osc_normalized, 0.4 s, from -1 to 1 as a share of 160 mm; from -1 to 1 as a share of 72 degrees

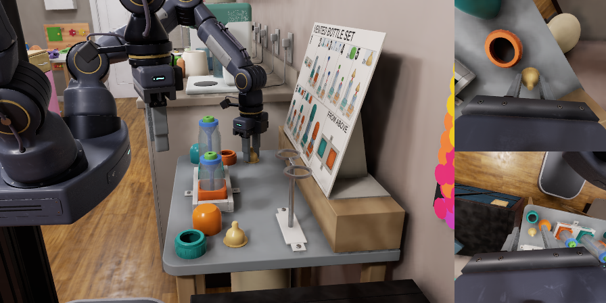R 326 -283 233, 0 0 -100, -34 94 0, 46. L 506 167 19, 0 0 -100, 64 77 0, 34. Base. Camera 440 -873 432, 0 93 -36, 100 -1 -3

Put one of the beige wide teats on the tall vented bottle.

[0.000, 0.000, 0.000, 0.000, 0.000, 0.000, 0.16, -0.082, -0.105, 0.421, 0.000, 0.002, 0.000, 0.44, 0.000, 0.000, 0.000]
